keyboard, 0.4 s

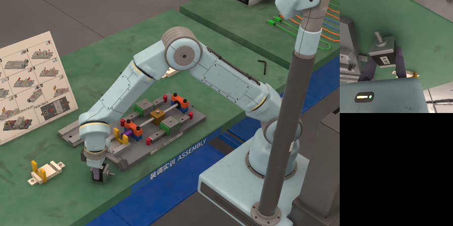R -168 1183 1142, 0 100 0, -22 0 -97, 41. Base. Camera 1217, 3 63 77, 100 -4 0

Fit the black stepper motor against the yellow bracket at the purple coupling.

> d17 r52 w46 q23 x9
